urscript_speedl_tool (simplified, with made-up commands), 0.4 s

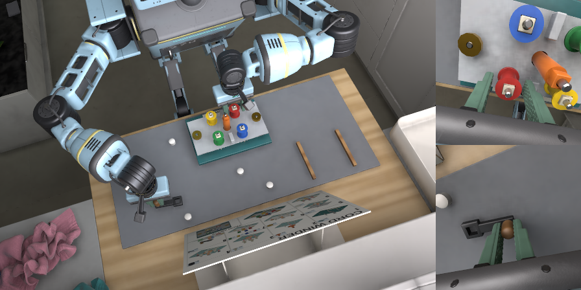R -260 1022 345, 0 100 -1, -98 0 -18, 16. L -26 992 633, 0 100 0, -95 0 -30, 44. Base. Camera 1062, -7 89 46, 100 8 0

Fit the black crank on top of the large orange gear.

right: speedl(in_tool([-0.012, -0.013, -0.060, 0.00, 0.00, 0.00]), a=5)
right: rq_move(255)
left: speedl(in_tool([0.002, -0.001, -0.059, 0.00, 0.00, 0.00]), a=5)
left: rq_move(152)
set_base([0.000, 0.000, 0.000])
